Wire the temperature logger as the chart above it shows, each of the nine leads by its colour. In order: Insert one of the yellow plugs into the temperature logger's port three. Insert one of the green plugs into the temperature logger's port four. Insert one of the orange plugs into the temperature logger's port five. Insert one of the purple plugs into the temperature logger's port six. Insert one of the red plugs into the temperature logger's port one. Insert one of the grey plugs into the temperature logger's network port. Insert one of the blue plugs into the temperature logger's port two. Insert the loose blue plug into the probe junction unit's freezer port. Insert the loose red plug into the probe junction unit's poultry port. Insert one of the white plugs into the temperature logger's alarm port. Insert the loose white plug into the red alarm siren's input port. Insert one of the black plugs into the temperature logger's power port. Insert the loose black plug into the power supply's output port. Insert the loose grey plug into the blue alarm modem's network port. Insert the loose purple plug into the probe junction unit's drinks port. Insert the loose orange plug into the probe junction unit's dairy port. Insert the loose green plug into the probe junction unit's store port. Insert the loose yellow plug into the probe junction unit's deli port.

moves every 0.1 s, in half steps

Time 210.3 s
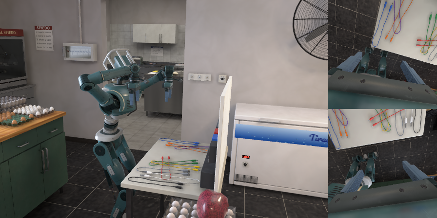C514 R456601692500600500479500402110e386567677 L510609763500600500479500402110e501573836

hold
R500494500 L500494500
R500480500e500482500 L500480500e500482500
R500464500e500464500 L500464500e500464500
R500452500e500454500 L500452500e498454499
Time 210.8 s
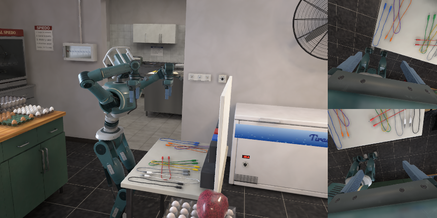C514 R456595692500600500479500402110e386563677 L510603763500600500479500402110e501569835

R500452500e501454503 L500450500e498454499
R500452500e501454503 L500452500e498456499
R500460500e500460500 L500462500e500460500
R500472500e499466494 L500472500e503464502
Re499482494
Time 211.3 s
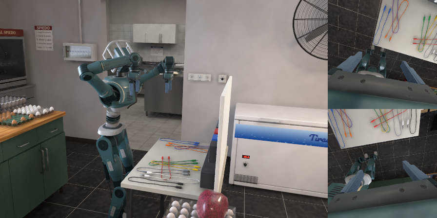C514 R456585692500600500479500402110e386552677 L510593763500600500479500402110e501558835

hold
hold
hold
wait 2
L498500499499498502500
L496502495495496504500
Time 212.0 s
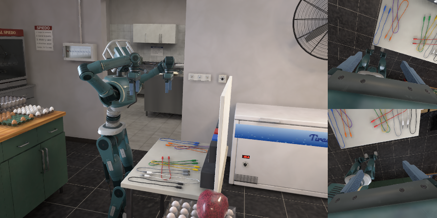C514 R456585692500600500479500402110e386551677 L510593763500600500479500402110e501558836

L492506490490492508500e502502511
L487508487486486515500e504502517
L482506484481482519500e506506520
L478504479478478524500e507510526
L476502475475472531500e509512530
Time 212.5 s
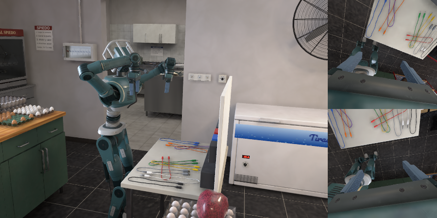C514 R456585692500600500479500402110e386551677 L507595760489599487491486401110e502559840

L473496471471464538500e509510537
L473488471470460543500e509512541
L475480469470454550500e508516543
L478470467471448560500e507518548
L487460468471444567500e505520551
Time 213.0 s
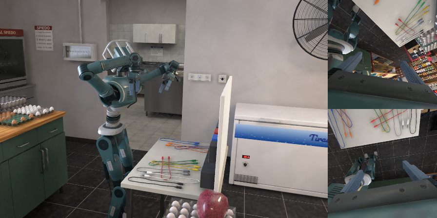C514 R456585692500600500479500402110e386551677 L499591751461578450543467416110e505563851

L501450472472440573500e503520554
L520442477476434582500e502524556
L540438485478432590500e501526558
L563442495477430599500e499530561
L586450507478428605500e493528562
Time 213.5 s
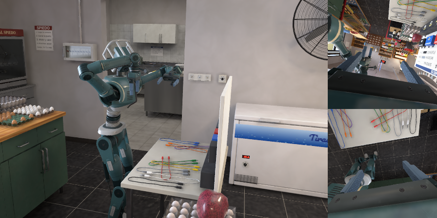C514 R456585692500600500479500402110e386551677 L506576746462529412593512464110e505569866

L606464523480430609500e490530560
L622482540481428614500
L632510557482428617500
L635536575482428617500
L630566593481428618500
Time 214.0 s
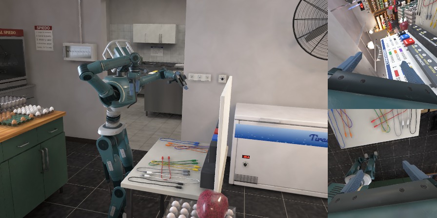C514 R456585692500600500479500402110e386551677 L535573756509499400552585504110e501577882

L614594607482428617500
L593618617482428612500
L567632622484430606500
L539644625486430603500
L510646625489432598500
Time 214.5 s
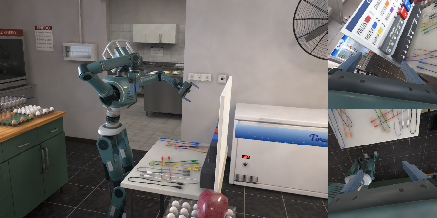C514 R456585692500600500479500402110e386551677 L561606789563530428444581485110e494584896

L483642620492436590500
L460634610496438583500
L444622602501442577500
L432606592503448569500
L426588578504454560500
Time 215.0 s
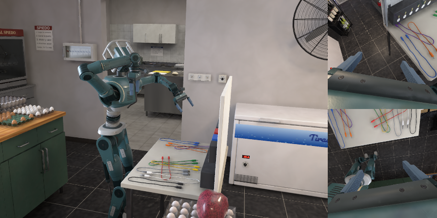C514 R456585692500600500479500402110e386551677 L550640818554575461422526442110e485589906

L426572567505460551500
L433556557506468542500
L441542543506474535500
L452532534506480528500
L464520522504486519500
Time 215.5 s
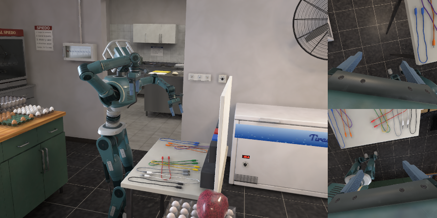C514 R456585692500600500479500402110e386551677 L533655832531592477437502422110e480592910

L481510511502492511500
hold
hold
L502500501
Le501492498
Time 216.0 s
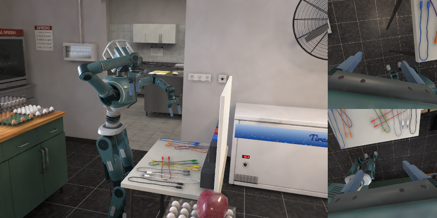C514 R456585692500600500479500402110e386551677 L531656833527594479440500420110e480592910

hold
R500500500
hold
B501498499
B502496496
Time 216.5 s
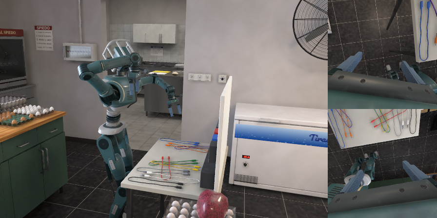C514 R456585692500600500479500402110e386551677 L531656833527594479440500420110e480591910

B503492493
B504489490
B506486487
B507483484
B508480482
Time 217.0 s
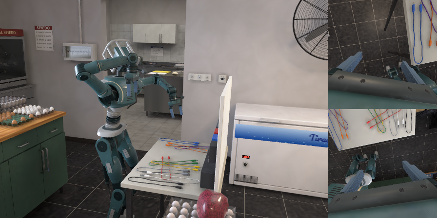C514 R453585683500600500475500403110e382551671 L533656822526594478437500423110e486591900

B509478480
B510475477
B510472474
B511469472
B512468471
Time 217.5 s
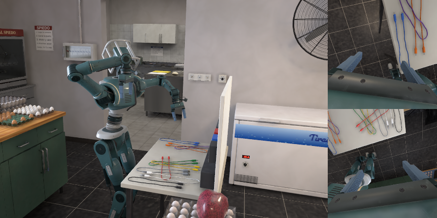C514 R445585665500600500467500406110e373551660 L537656796524594476430500429110e497591878

B513466469
B514464467
B515463466
B515461465
B514461465
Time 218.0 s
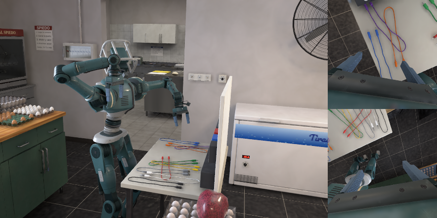C514 R432585641500600500455500410110e360551645 L539656760521594473422500438110e510591847

B515460463
B515460463
B516459463
B515459463
B515460463
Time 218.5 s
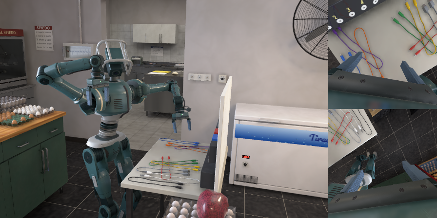C514 R413585617500600500444500417110e343551630 L536656719517594471414500449110e519591810

B515460464
B515461465
B514462465
B514464466
B513465468
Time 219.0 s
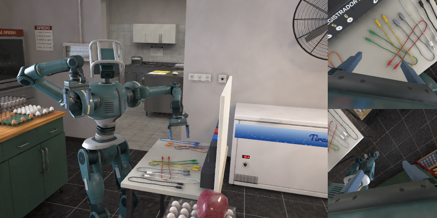C514 R393585596500600500433500426110e324551619 L528656682513594469408500461110e522591774

B513467470
B512469472
B511471474
B510474476
B509477479
